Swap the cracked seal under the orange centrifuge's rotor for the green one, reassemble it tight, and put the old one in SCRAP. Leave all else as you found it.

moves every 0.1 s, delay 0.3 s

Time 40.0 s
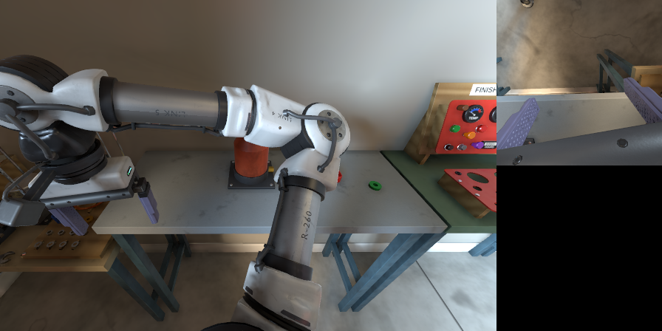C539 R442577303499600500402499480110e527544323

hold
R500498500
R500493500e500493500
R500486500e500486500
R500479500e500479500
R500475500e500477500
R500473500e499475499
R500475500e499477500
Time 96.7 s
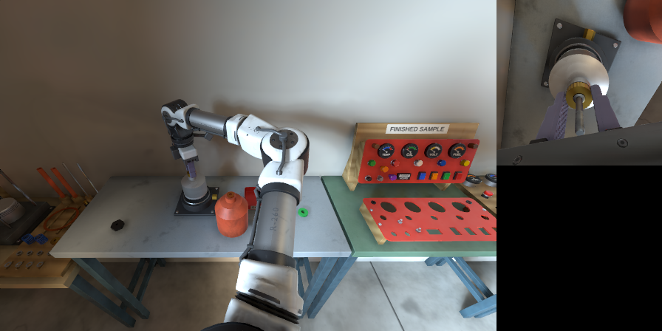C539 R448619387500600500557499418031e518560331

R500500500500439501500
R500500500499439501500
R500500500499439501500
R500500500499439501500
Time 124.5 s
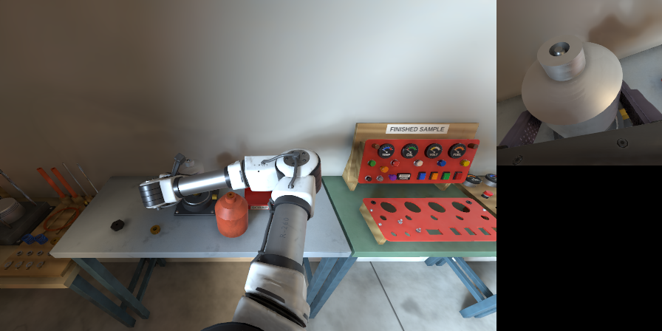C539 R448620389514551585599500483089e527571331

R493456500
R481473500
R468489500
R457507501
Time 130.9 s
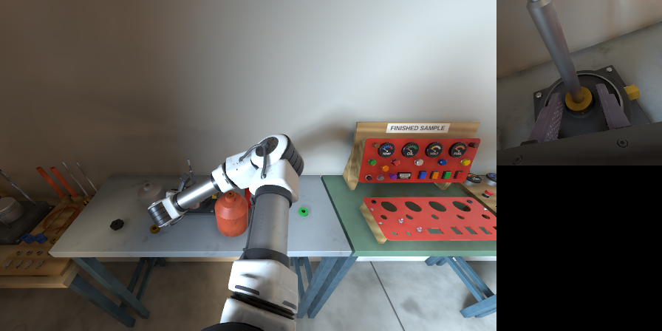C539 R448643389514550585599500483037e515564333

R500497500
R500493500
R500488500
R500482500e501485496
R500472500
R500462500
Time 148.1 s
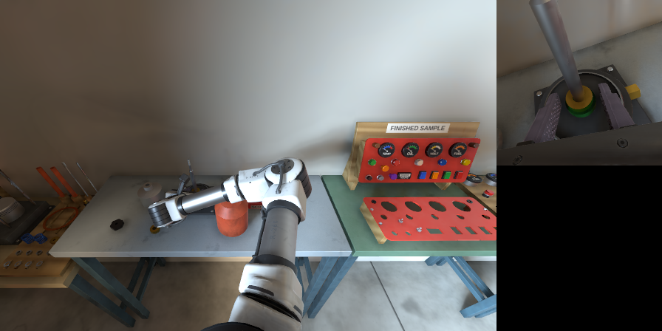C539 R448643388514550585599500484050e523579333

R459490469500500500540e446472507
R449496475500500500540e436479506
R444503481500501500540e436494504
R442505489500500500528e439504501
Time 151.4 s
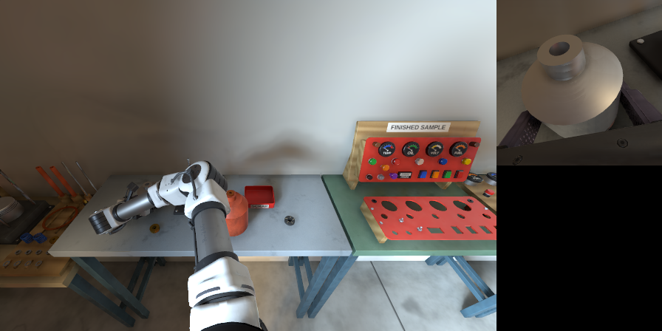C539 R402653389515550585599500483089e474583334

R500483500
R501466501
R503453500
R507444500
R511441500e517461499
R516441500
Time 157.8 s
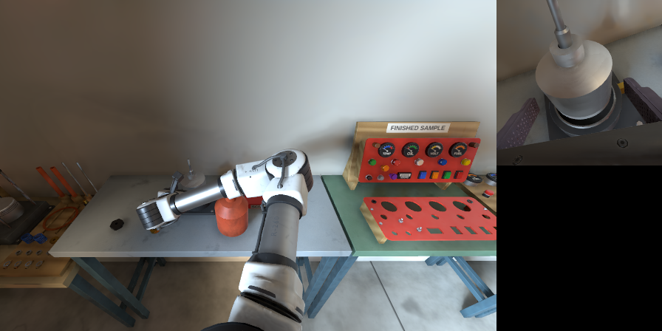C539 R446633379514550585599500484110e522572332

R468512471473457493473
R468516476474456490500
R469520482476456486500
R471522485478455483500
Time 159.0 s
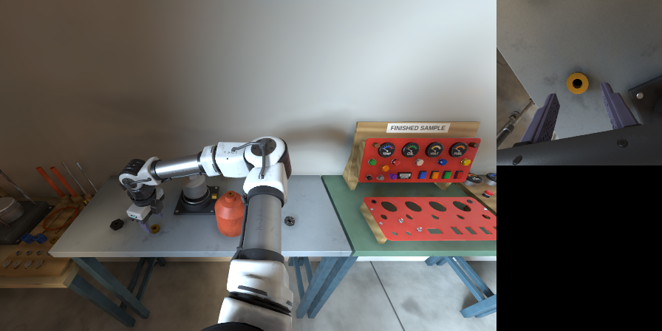C539 R417647352492600502519500598054e508567335

hold
R500500500500500500500
hold
hold
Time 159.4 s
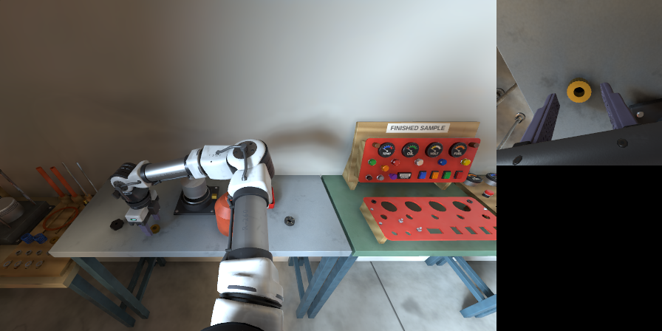C539 R416651353500600500505500600054e501569336

R500503500
R500507500
R500510500
R500510500
R500506500
hold
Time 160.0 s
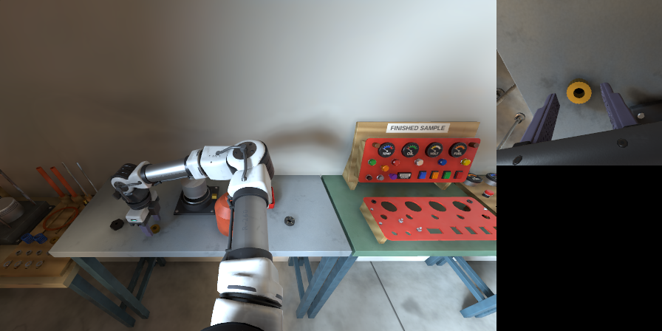C539 R416653353500600500505500600054e501569336

R499500500
R499500500500500500465
hold
hold
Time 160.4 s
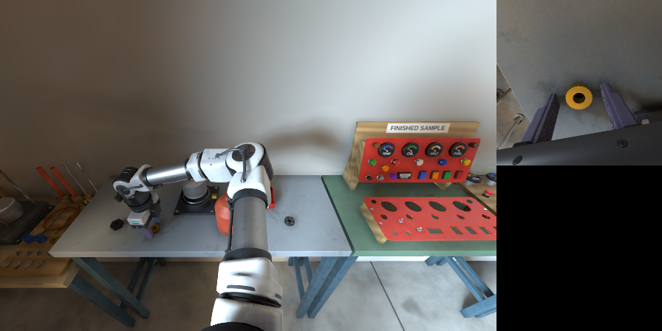C539 R416655353500600500505500600054e501571336

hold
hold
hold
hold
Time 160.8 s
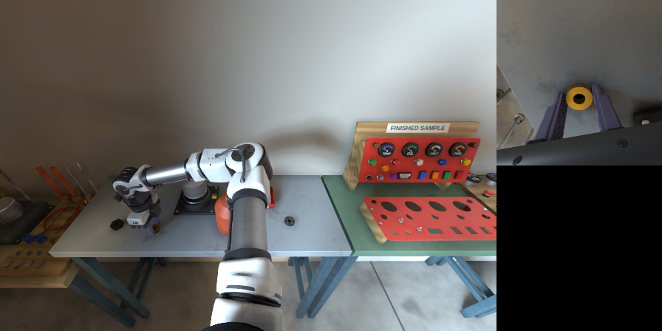C539 R416655353500600500505500600032e501571336

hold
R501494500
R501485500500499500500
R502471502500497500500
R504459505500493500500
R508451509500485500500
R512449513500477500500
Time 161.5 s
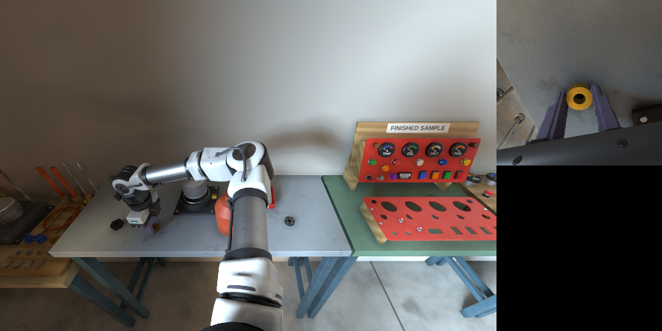C539 R416653352500600500504500600031e501569336

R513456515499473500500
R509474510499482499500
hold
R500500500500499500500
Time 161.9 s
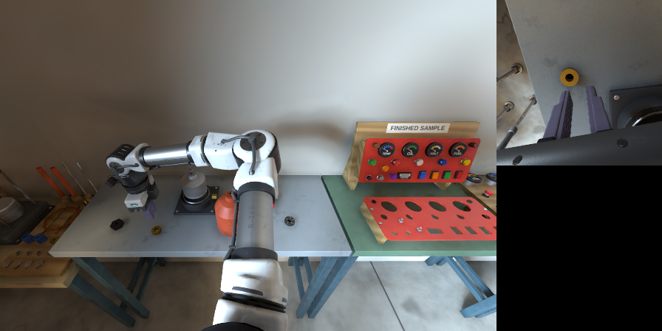C539 R419635356500600501485499599019e506561334

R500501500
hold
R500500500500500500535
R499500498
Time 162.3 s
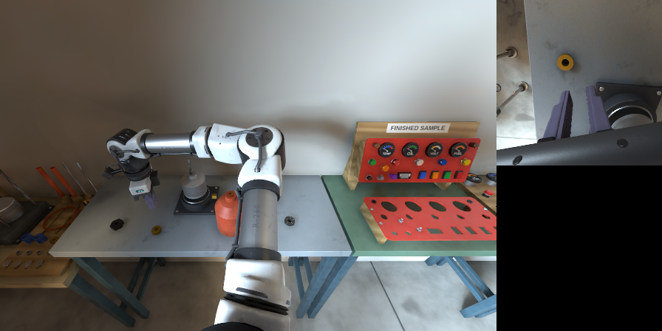C539 R421628358500600500470500595019e507559333

R498503496
R496517491
R494533487
R492545485
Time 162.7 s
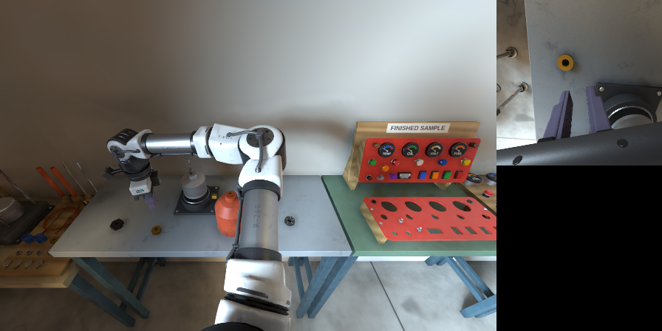C539 R421628358500600500469500595020e507559333

R492548486
R495539490
R498527494
R499513498
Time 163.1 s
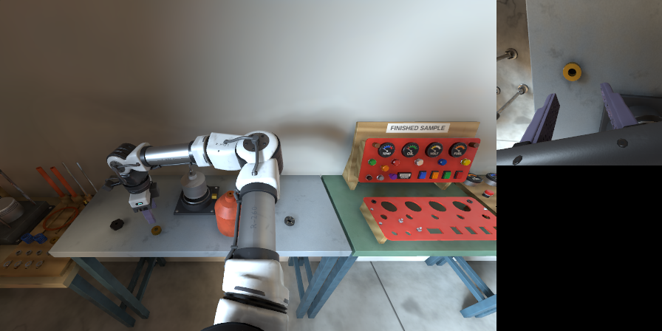C539 R419639354500600500469500595054e506564335

hold
hold
hold
R501503501
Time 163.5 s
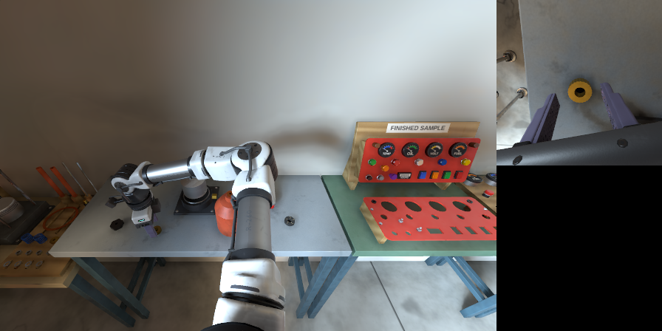C539 R417651351500600500469500595054e504570336

R502507501
R502511501
R501510500
R500506500
hold
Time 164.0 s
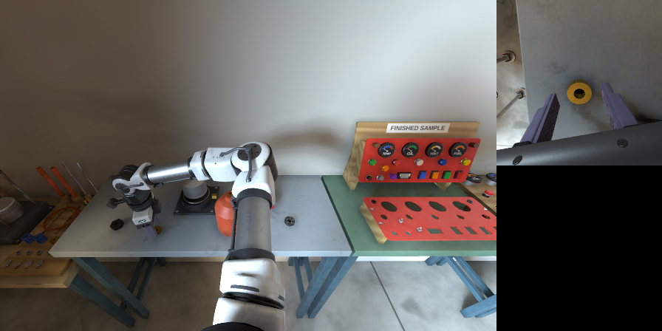C539 R418652351500600500469500595054e504570336

R500500500
R500500500501500499465
hold
R500500500500500500500
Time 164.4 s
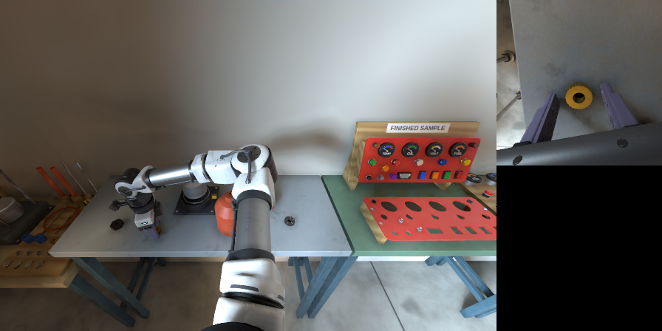C539 R418655351500600500469500595054e504572336

hold
hold
hold
hold
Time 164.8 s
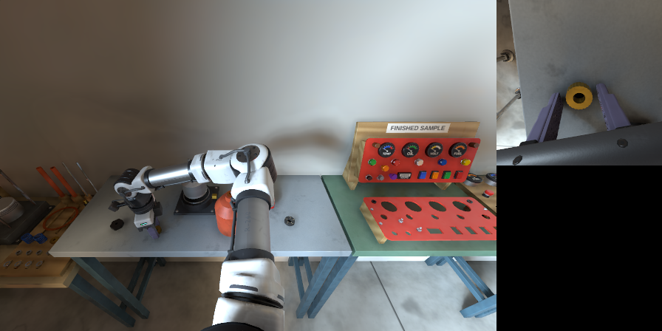C539 R418655351500600500469500595038e503572336

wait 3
R500492500
R500483500500499500500
R501467502500497500500
R503455504500495500500
R506445509500489500500
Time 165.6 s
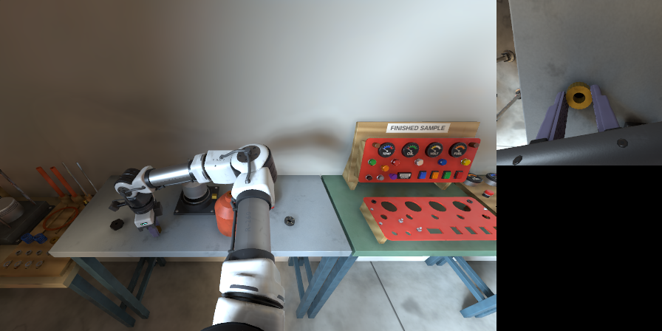C539 R418654351500600500470500595030e503571336

R510444513500483500500
R514445518499475500500
R518447521499468500500
R521450526500464500500
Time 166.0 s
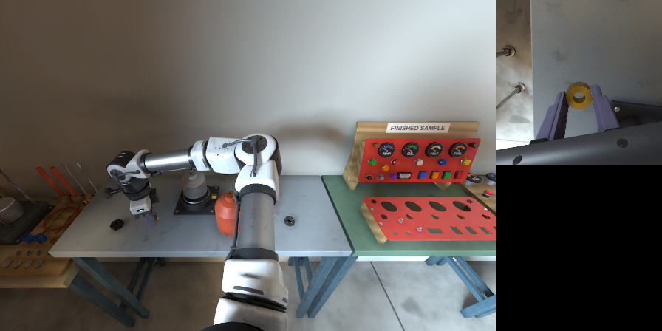C539 R419638353500600500462500593030e506563334

R524454529500461500500
R527458533500458499500
R529462535500456499500
R530468537500453500500
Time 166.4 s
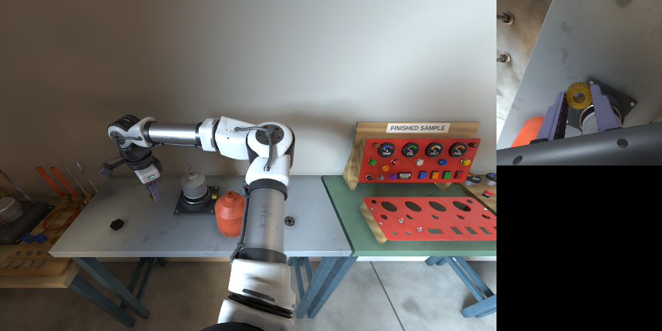C539 R426617361500600500428500570030e512556332

R530475537499451500500
R528485534499453499500
R523493527500459499500
R515502518501472500500
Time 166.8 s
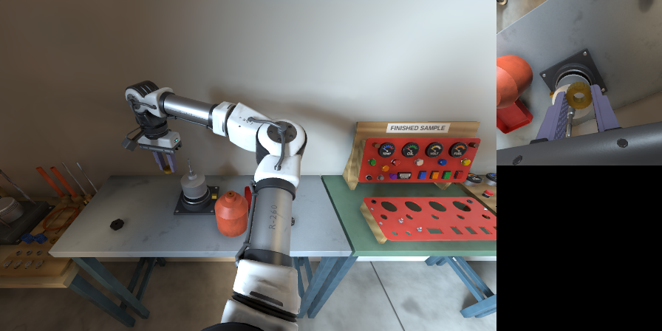C539 R437601374500600500401500517030e515555331

R509507511500484500500
R504507505500493500500
hold
hold
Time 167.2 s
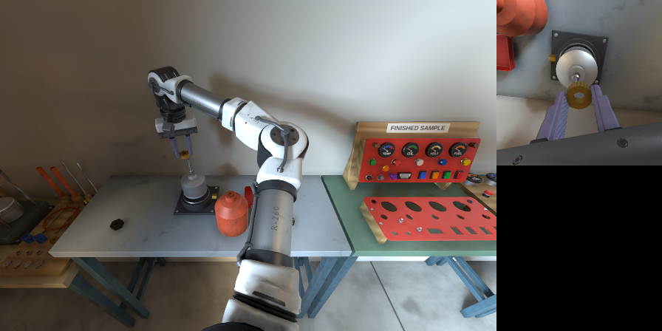C539 R447597386500600500407500463030e516557331

hold
hold
R499504500
R499509499
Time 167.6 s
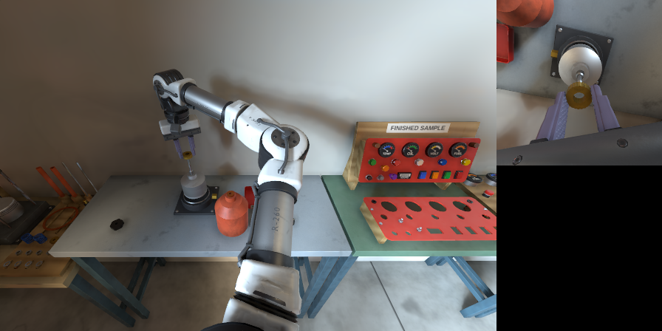C539 R448599387500600500410500457030e517558331

R500513499
R500516500
R500521500
R500526500
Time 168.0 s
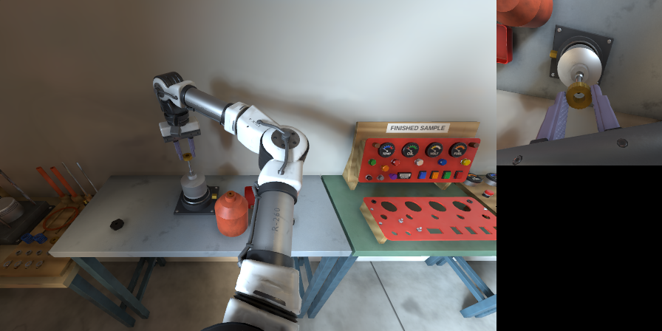C539 R448601387500600500410500457030e517559331

R500523500
R501518500
R500512500
R500511500
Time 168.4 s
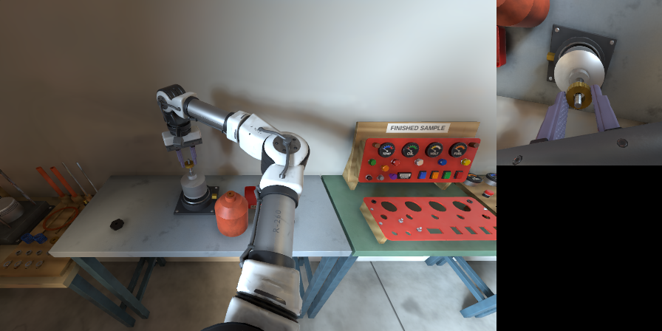C539 R448610387500600500409500457030e518562332

R500509500
R500509500
R500505500
hold
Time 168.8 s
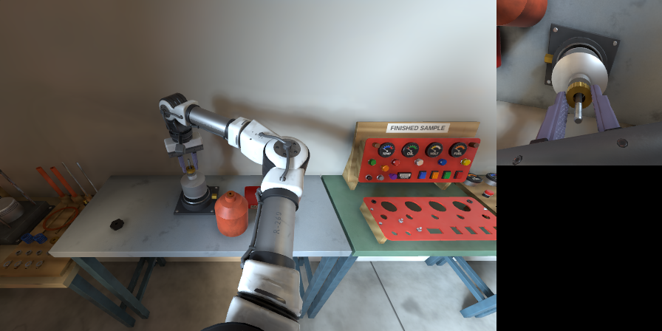C539 R448615387500600500409500457030e519565333

hold
R500501500500508500500
R500501500500519500500
R500501500500530500500
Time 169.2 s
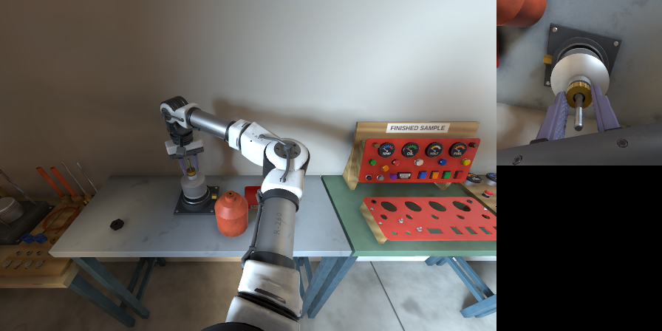C539 R448617387500600500409500458030e519566333

R500501500500539500500
R500501500501549500500
R500501500501557500500
R500501500501561500500
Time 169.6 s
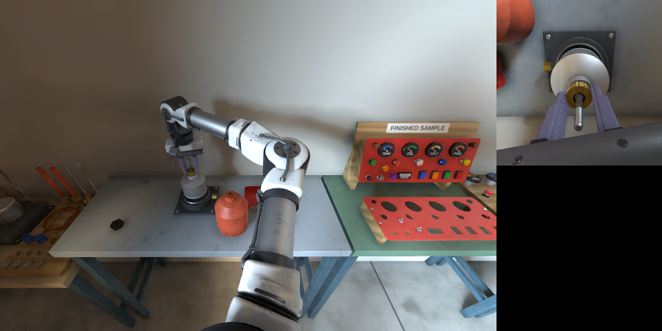C539 R448617387500600500401500485030e519566333

R500501500500562500500
R500501500500562500500
R499501500501562499500
R499501500501562499500
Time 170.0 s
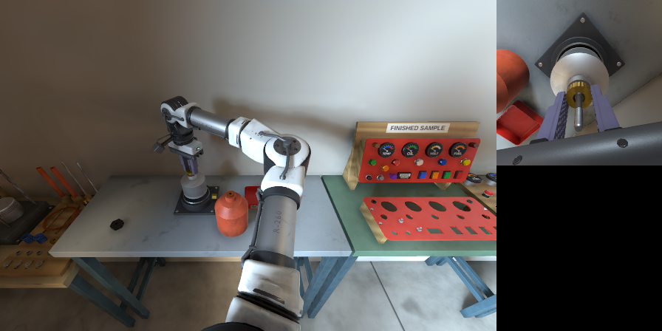C539 R448617387500600500419500559030e519564332

R500501500501562500500
R500501500501562500500
R500501500501562500500
R500501500501562500500
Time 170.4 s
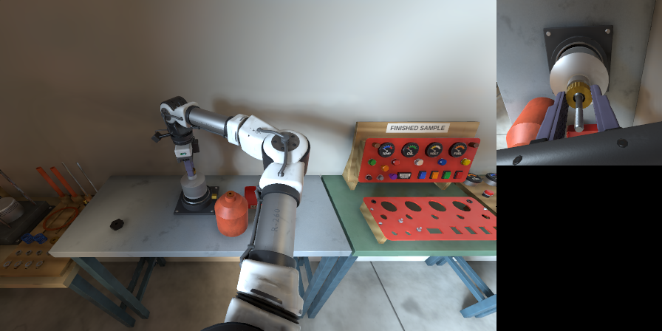C538 R448617387500600500492500600030e519561332

R500501500501562500500e497487497
R500501500501562499500
R500501501501562499500
R500501501501562499500
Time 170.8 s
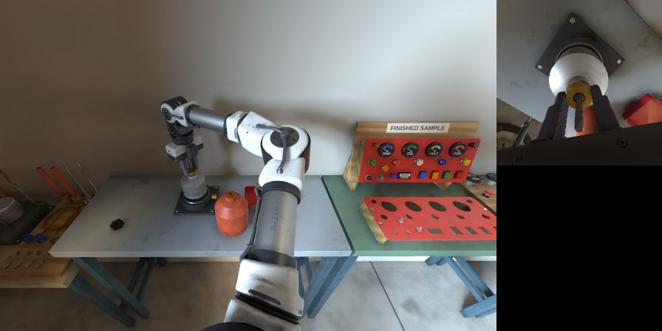C539 R448617387500600500570500572030e518558331

R500501501501562499500e498495499
R500501501501561499500e500500500
R500501501501561499500
R500501500500562499500e499501501
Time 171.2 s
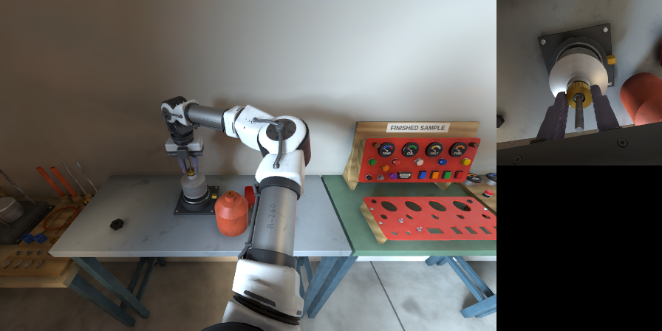C538 R448617387499600500600501495030e517553330

R500501500500562499500e500501500
R501501500500562499500
R501501500500558499510
R501501500500539499500
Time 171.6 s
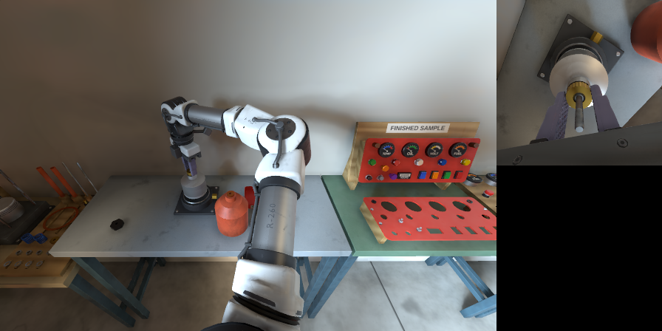C538 R448617387499600500562500421030e517552329

hold
hold
R499499500500496500500
R499499500500477500500
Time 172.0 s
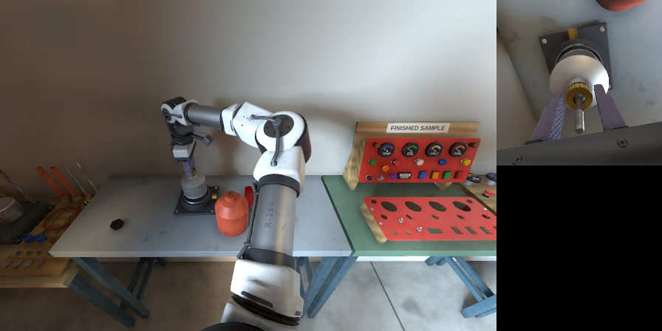C539 R448617387500600500501500400040e516550329

R500500500500455500500
R500501500500442500500
R500501500499439500500
R500500500499439500500
